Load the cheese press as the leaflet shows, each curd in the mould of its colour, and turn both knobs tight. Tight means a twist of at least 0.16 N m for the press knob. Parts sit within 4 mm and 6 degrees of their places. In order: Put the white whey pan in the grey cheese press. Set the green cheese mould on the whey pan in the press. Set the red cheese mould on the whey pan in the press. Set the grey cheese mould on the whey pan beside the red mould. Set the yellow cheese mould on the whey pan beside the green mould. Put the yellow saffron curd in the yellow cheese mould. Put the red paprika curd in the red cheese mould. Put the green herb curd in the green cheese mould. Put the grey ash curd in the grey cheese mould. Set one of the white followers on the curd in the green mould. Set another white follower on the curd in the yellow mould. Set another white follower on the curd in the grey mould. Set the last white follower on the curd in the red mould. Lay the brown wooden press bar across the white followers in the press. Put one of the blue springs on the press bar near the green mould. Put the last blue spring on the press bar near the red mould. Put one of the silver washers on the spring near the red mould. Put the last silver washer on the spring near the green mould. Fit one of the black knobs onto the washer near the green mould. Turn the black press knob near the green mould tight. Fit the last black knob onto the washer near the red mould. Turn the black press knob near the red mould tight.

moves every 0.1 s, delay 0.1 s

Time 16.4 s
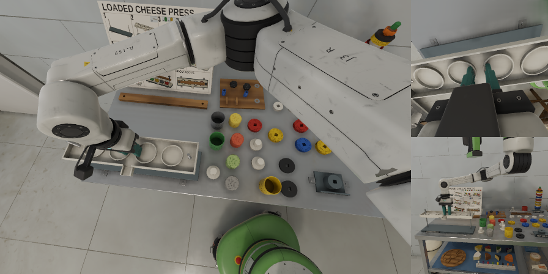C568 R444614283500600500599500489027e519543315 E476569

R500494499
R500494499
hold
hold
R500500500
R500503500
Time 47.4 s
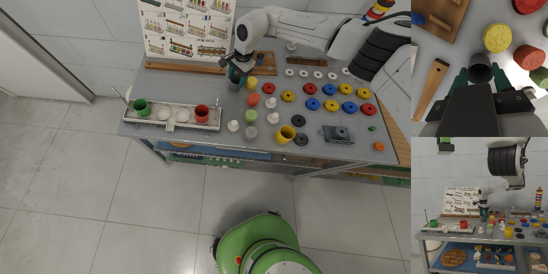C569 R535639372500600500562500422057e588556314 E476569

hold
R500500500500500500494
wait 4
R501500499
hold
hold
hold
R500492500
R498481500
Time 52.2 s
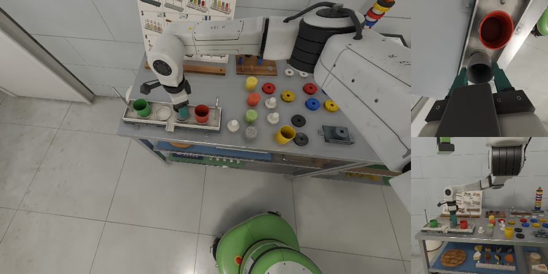C569 R476630331500600500540500408057e557554320 E476569

R500505500
R500506500
R500506500
R500505499
R500505499500501500510
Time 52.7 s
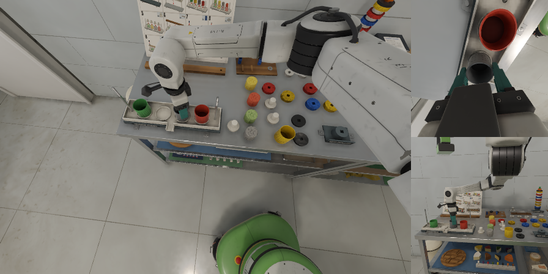C569 R476633331500600500540500408057e556556320 E476569

R500503500500501500509
hold
hold
hold
hold
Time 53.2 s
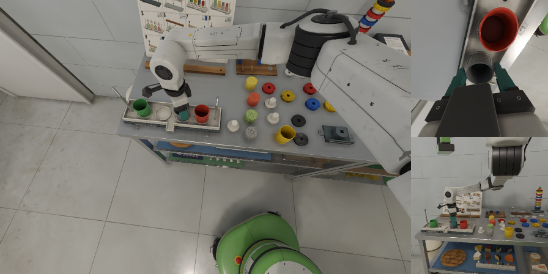C569 R476634331500600500539500408066e556557320 E476569

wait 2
R501490500
R501481498500500500510
R506474488
R511473477
R518479465
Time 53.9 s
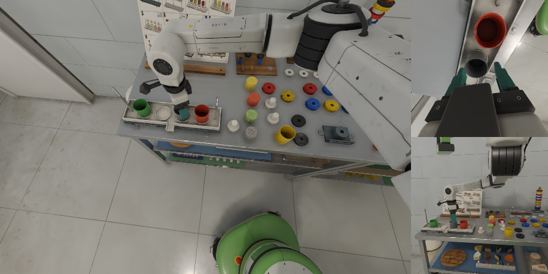C569 R478627328500600500539500408066e558553321 E476569

R521488458e522499499
R519495462e518505497
R517498469
R523499471
R534500469
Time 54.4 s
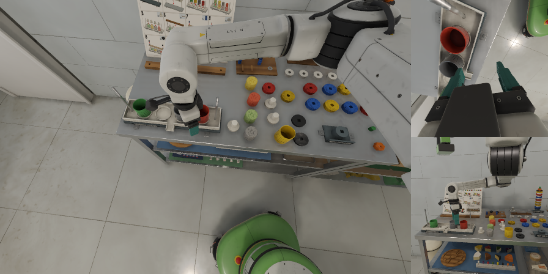C569 R487622309500600500539500408076e568552320 E476569

R544499473
R552499480
R556499489
R557499495
R557499500e559489473
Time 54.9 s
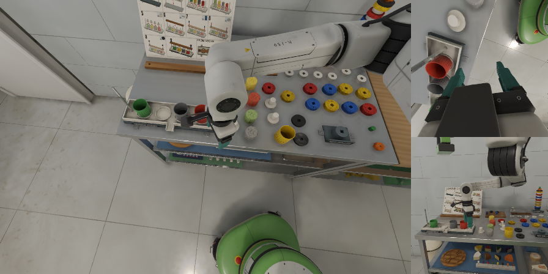C569 R512621299500600500539500408076e590550315 E476569

R558499503e558486468
R558499507e556482464
R557499509e551480461
R557500509e547479458
R557500509e543480455
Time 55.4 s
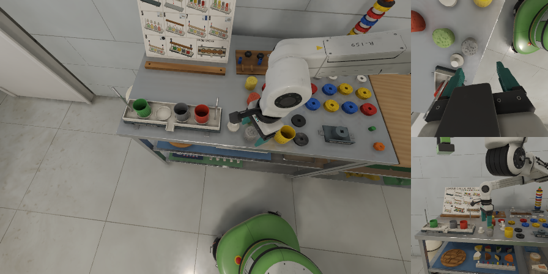C569 R542621302500600500539500408076e620542297 E476569

R556500510
R555502510
R553507509
R549511509
R534515506
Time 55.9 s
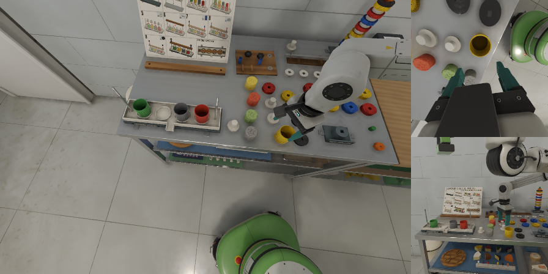C569 R571623306500600500539500408076e638532274 E476569

R519516503
R507511501
hold
hold
hold
R500505500
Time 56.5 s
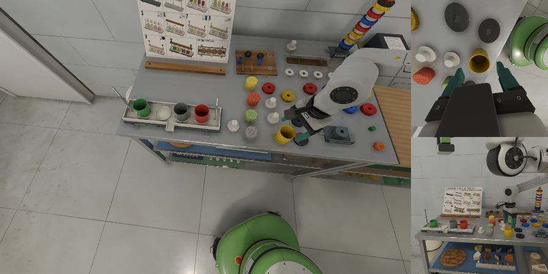C569 R578628307500600500539500408076e641533268 E476569

R500511500e499510500
R499518501e498516501
R499521500
R500519500
R500514500500500500476
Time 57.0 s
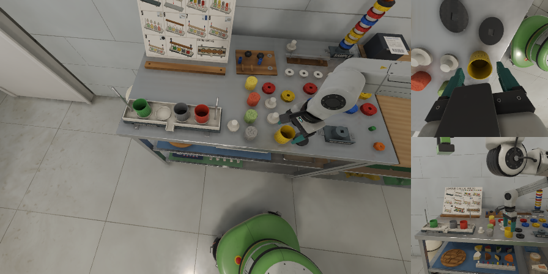C569 R578636308500600500539500408076e640538269 E476569

R500509500
R500505500
hold
hold
hold
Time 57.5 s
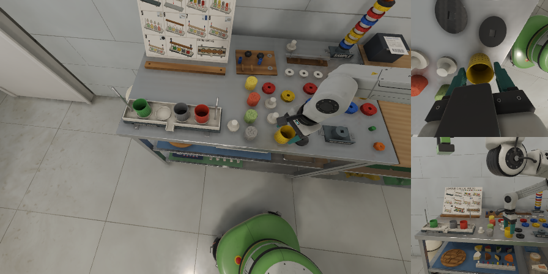C569 R578639308500600500539500408060e640541269 E476569

hold
hold
R500500500500500500494
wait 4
R500500499
hold
hold
hold
R500491500
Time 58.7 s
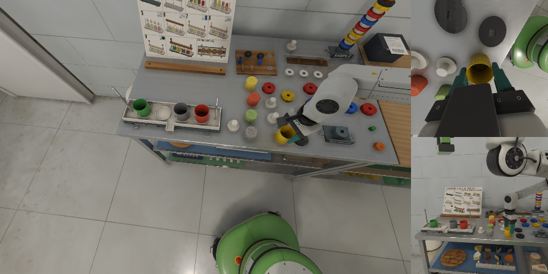C569 R578639308500600500539500408057e640541269 E476569

R499480500
R498465500
R494453500e504472498
R486448499
R476451499
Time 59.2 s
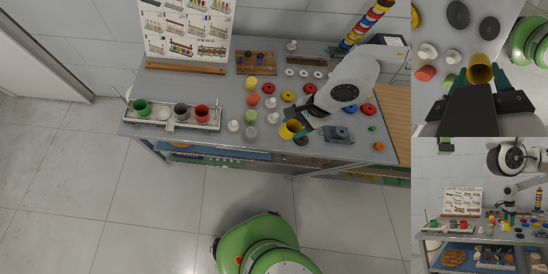C569 R576623308500600500539500408057e641532269 E476569

R463461499
R455471498
R456483498
R461491499
R463497499
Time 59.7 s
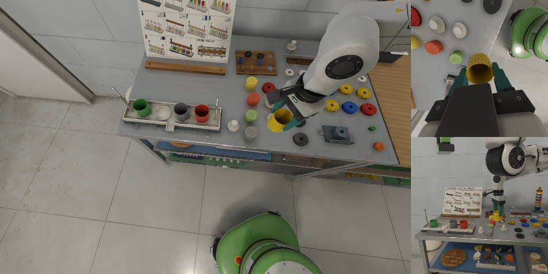C569 R557608307500600500539500408057e634524283 E476569

R461499499
R455500500
R448500502e457514541
R444500504
R443500505
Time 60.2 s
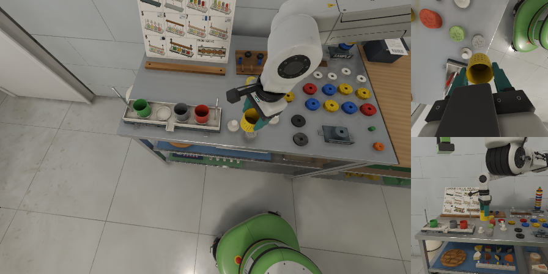C569 R533608307500600499539499408057e616529302 E476569

R443500507
R444500509
R445499512
R445499515
R446499517
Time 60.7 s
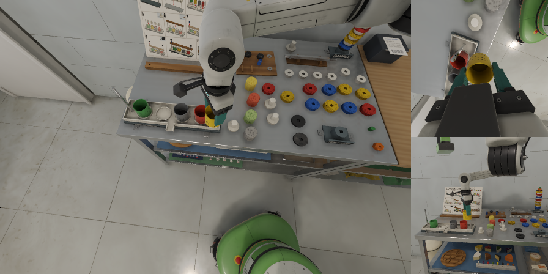C569 R504606312500600499539499408057e587532318 E476569

R447500519
R448500521
R448500523
R449503524
R452509524
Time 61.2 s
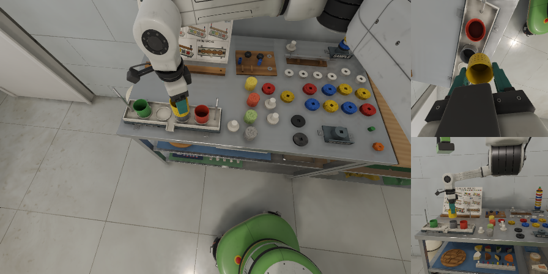C569 R476606323500600499539499408057e560534324 E476569

R457519521
R463529518
R474538514e471526491
R484541510
R492536505
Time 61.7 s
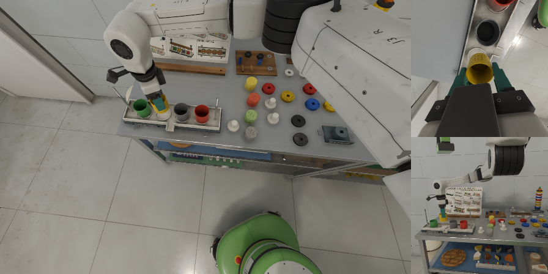C569 R456622332500600499539499408057e536544320 E476569

R497526503
R500514501
hold
hold
hold
hold
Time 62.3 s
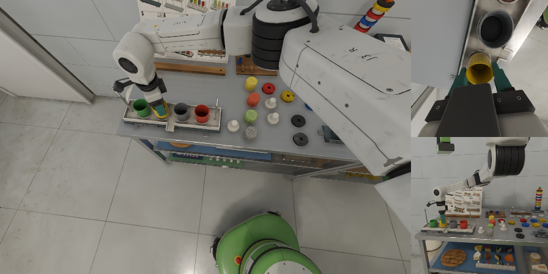C569 R456631333500600500539500408057e534550319 E476569

hold
hold
R501499500
hold
R500499500
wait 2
R500501500
R500503500
R500505500
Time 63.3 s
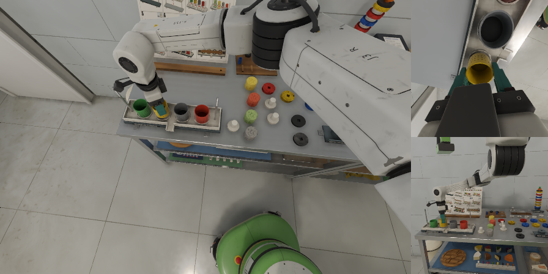C569 R456631333500600500539500408057e534550319 E476569

R500505500
R500506499
R500506499
R500505500501500500510
R501502500501500500509
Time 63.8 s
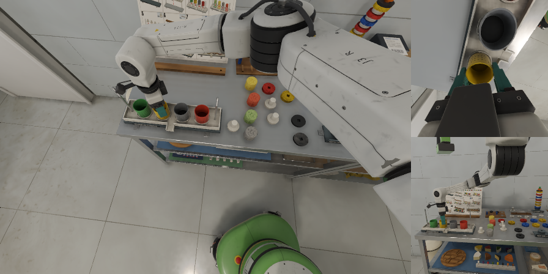C569 R456634333500600500539500408057e534551319 E476569

hold
hold
hold
hold
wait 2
R500490500
